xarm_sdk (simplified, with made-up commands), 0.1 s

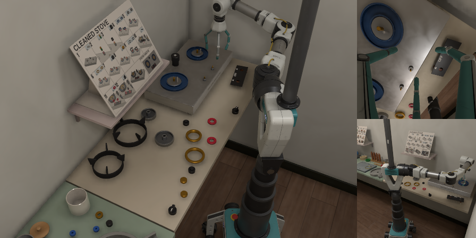R 195 -754 151, 0 0 -100, -86 51 0, 111, tips 0 -62 199, 53 31 200, -53 31 200. Base. Camera 381 1094 1434, 1 -71 -70, -100 -2 0
arm.set_servo_cartesian([195.2, -753.6, 150.9, 179.9, 0.0, -120.5])
arm.set_gripper_position(539)
arm.move_thumb(0.0, -62.2, 199.5)
arm.move_index(53.3, 30.9, 199.7)
arm.move_middle(-53.4, 30.8, 199.8)
base.move(0.0, 0.0, 0.0)

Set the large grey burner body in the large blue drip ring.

arm.set_servo_cartesian([195.5, -752.1, 152.1, 179.9, -0.1, -120.5])
arm.set_gripper_position(540)
arm.move_thumb(0.0, -62.5, 199.5)
arm.move_index(52.8, 30.4, 199.6)
arm.move_middle(-53.6, 31.0, 199.8)
base.move(7.6, 21.8, -0.1)
